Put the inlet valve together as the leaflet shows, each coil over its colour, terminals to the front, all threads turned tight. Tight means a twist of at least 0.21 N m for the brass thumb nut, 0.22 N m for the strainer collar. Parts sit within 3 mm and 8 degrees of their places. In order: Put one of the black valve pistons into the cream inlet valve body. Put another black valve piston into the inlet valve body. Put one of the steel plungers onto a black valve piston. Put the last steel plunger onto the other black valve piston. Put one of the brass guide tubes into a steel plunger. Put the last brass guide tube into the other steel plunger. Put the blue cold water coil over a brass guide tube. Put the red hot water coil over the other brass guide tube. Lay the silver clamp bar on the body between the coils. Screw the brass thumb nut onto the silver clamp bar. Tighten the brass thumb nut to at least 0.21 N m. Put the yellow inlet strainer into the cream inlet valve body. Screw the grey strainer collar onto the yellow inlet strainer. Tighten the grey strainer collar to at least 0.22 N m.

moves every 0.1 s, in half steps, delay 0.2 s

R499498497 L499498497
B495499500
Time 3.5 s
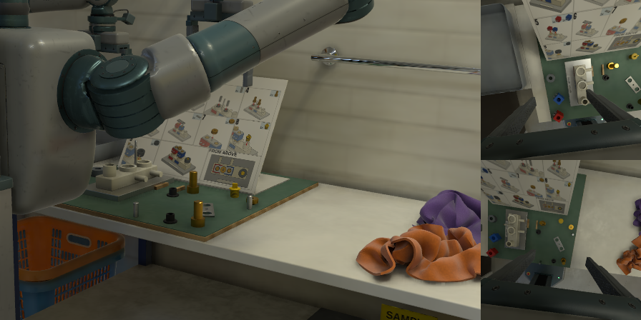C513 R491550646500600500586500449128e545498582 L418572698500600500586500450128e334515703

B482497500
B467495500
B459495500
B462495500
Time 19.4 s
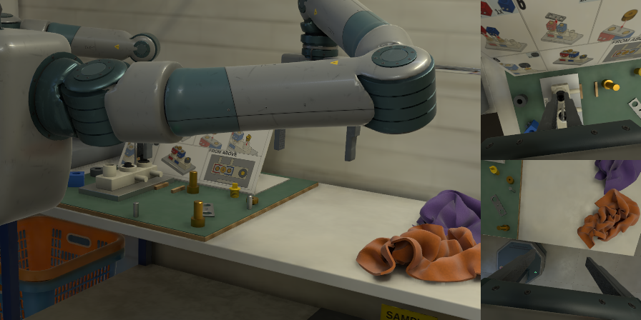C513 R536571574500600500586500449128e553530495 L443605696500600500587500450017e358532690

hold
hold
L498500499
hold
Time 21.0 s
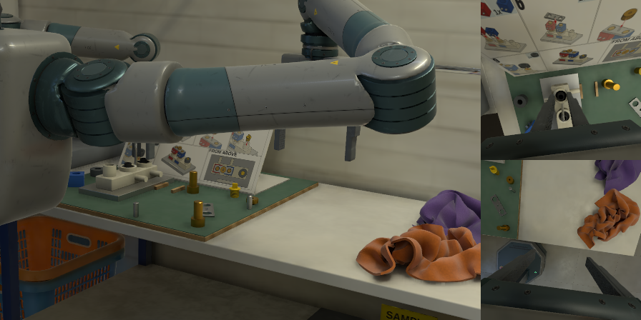C513 R536571574500600500586500449128e553530495 L443601696500600500586500450035e358530690

L550422459
R498498499 L581454437
L602486424
L616510411
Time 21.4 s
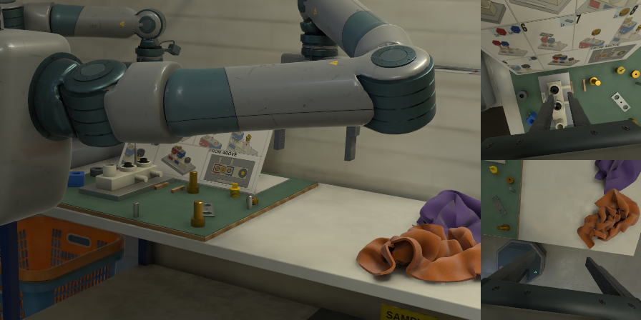C513 R536571574500600500586500449128e553530495 L453588689500600500586500449035e366522688

L620526409e626510463
L619536411e627518457
L616540411e624522450
L616544411e624528443
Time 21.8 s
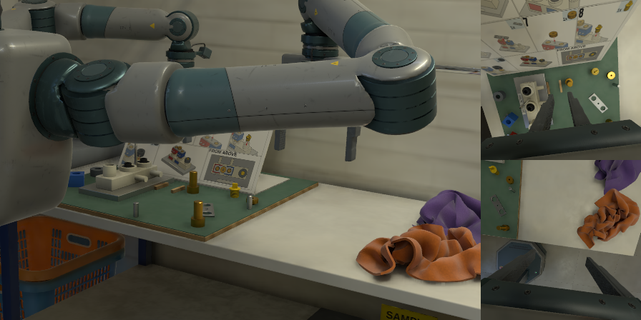C513 R536571574500600500586500449128e553530495 L475592673499600500586501450035e387523682

L616546411
L615548413
L611550416
L596546427
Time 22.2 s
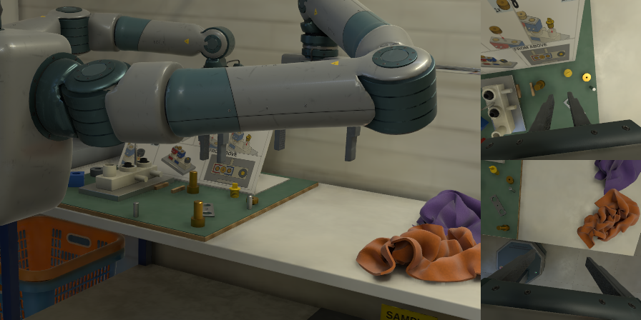C513 R536571574500600500586500449128e553530495 L495601658499600500586500450035e408528671

L577540440
L551532462
L529524477
L512514491
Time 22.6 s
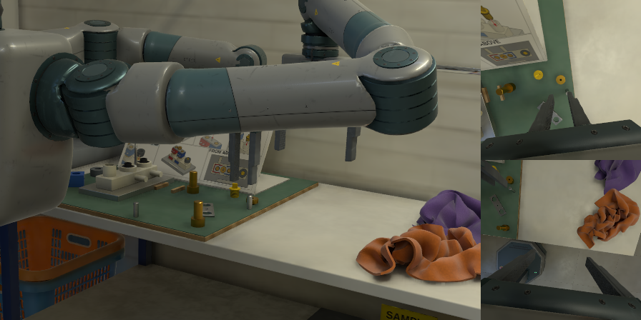C513 R536571574500600500586500449128e553530495 L508607649499600500586500450035e423534659

hold
hold
hold
L497512498
L497528498
